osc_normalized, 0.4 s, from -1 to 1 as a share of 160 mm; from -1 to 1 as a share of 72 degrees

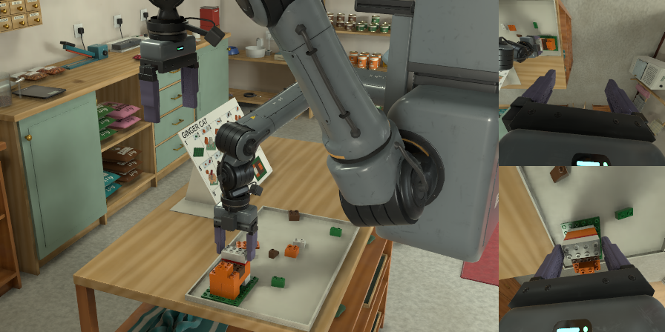R 480 -35 95, 0 0 -100, -99 -14 0, 72. L 440 230 533, 0 0 -100, 0 100 0, 94. Base. Camera -202 997 831, 49 -78 -38, -85 -53 0

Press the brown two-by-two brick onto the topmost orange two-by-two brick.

[0.000, 0.000, 0.043, 0.000, 0.000, 0.000, -0.65, 0.000, 0.000, 0.000, 0.000, 0.000, 0.000, -1.00, 0.000, 0.000, 0.000]
